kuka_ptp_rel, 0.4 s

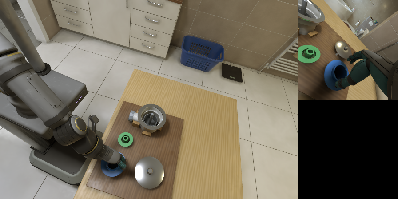R joints 26 9 10 125 39 13 -53, 475 -81 99, 1 0 -100, 100 0 1, 68, tips 13 -1 105, 18 80 106, 4 80 105. Torso joints 531. Base. Camera 567 -187 698, -10 56 -82, 92 37 14

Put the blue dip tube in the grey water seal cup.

PTP_REL {A1 3.31, A2 3.30, A3 3.55, A4 0.31, A5 5.51, A6 -2.84, A7 -6.55}
GRIP(67.7)
